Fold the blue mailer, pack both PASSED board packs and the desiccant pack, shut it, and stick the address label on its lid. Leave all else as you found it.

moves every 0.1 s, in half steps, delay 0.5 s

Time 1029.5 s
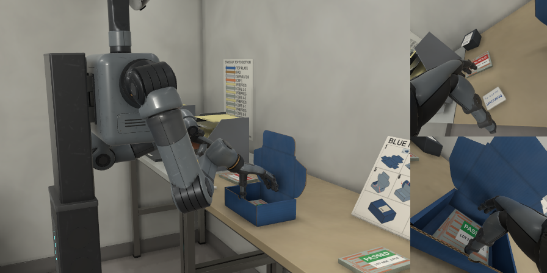C510 R541616620521597509590477538096t517491623i529607623m506610623r482608620e489584519 L499608691500600500430500429096t517527615i531381615m506380616r481380613e403585638

hold
hold
hold
hold
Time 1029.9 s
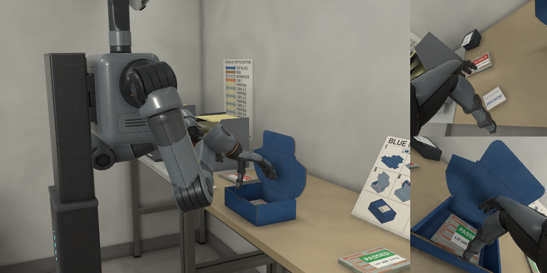C510 R539607619518598507590480539096t517484620i529609622m506610623r482610620e490584520 L499608691500600500430500429096t517527615i531381615m506380616r481380613e403585638

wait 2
R497488474498512508500t500493497i501507495m500509494r499509494
R499478446495524514500t500487494i501510493m500511493r499510494
R514482429497536512500r499509494e481504487
R530492415500546506500t500493497e481504483
R540498412502552504500i500502499e479504485
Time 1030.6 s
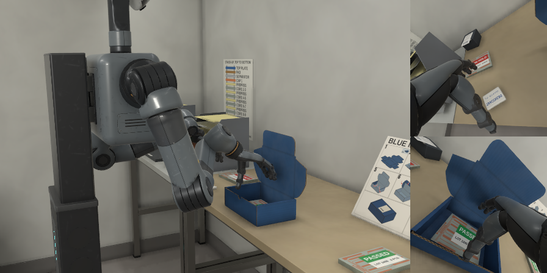C510 R539607619517598508590481538096t517484620i529609622m506610623r482610620e490584520 L499608691500600500430500429096t517527615i531381615m506380616r481380613e403585638

R544500412502552504500t500499500
R544500412500552502500
R542502412500552502500
R542500412500552502500
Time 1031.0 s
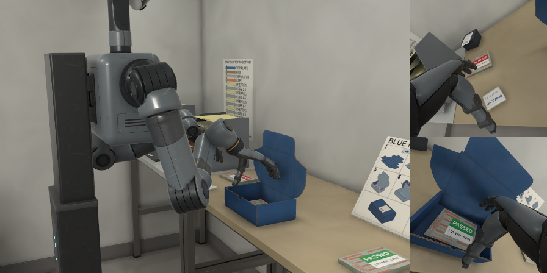C510 R540604609511599504597488523096t517474616i530617616m506619617r481619614e487585518 L499608691500600500430500429096t517527615i531381615m506380616r481380613e403585638

R545500410500550502500e500500500
R547502410500552502500e506500500
R547502410500552502500e508500506
R552502412502548504500e514498507
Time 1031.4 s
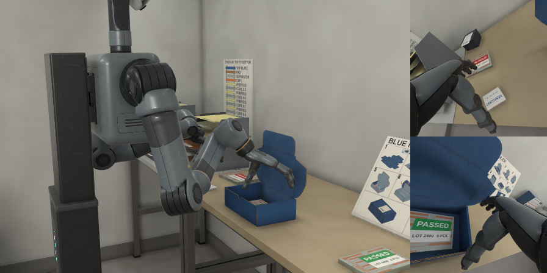C510 R549604590509600501598491485096t517475617i531619615m506621616r481620613e482586516 L499608691500600500430500429096t517527615i531381615m506380616r481380613e403585638

R558504413502542504500
R566506417500534502500
R574508422500526502500
R580510426500520502500
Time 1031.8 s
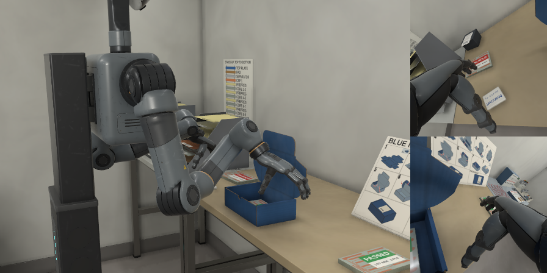C510 R558604570508600499586493449096t517476617i531619615m506621616r481620613e481586516 L499608691500600500430500429096t517527615i531381615m506380616r481380613e403585638

R583510432500514502500e551482490
R583510434502512502500e553478489
R583510434502512500500e554474493
R583512432500512500500
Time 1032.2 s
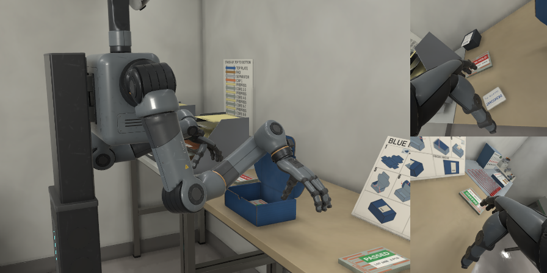C510 R569604554504600499567496426096t517475617i531619615m506621616r481620613e485585517 L499608691500600500430500429096t517527615i531381615m506380616r481380613e403585638

R583512434500512502500
R571510445502510502500
R556508457502508500500
R531504474
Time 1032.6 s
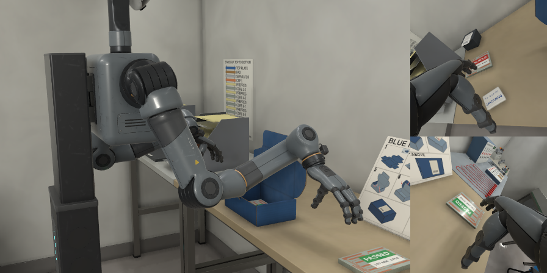C510 R589607536502600499555498417096t517475617i531619615m506621616r481620613e496581516 L499608691500600500430500429096t517527615i531381615m506380616r481380613e403585638

R510500493
R500498500498500498500
hold
R500504502
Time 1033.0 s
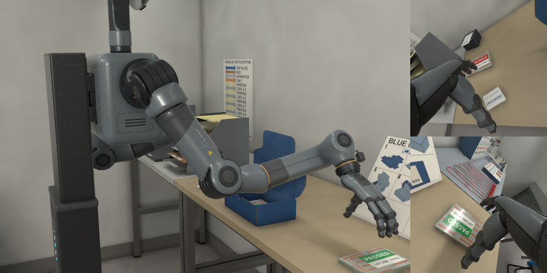C510 R604609523500600500548500412096t517475616i531619615m506621616r481620613e509574516 L499608690500600500430500429096t517527615i531381615m506380616r481380613e403585638

R502528502
R502554502
R500572502500502500500
R500578500
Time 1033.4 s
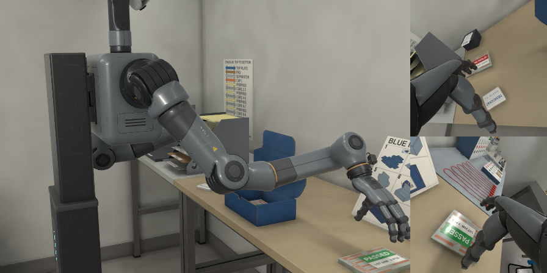C510 R610610518500600500545500411096t517474616i531619615m506621616r481620613e512572517 L499608690500600500430500429096t517527615i531381615m506380616r481380613e403585638

R500572500
R500562500
R500546500
R498532500
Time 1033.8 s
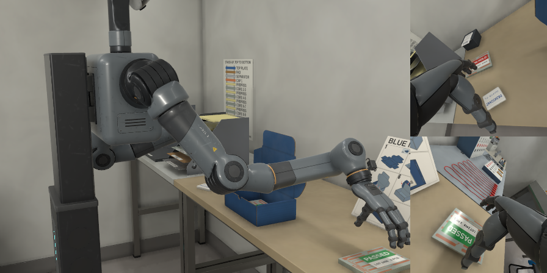C510 R610616518500600500545500411096t517474616i531619615m506621616r481620613e511573517 L499608691500600500430500429096t517527615i531381615m506380616r481380613e403585638

R500516500
Rt500498499
Rt500503501i500497501m500498501
Rt500508503i500494502m500497501
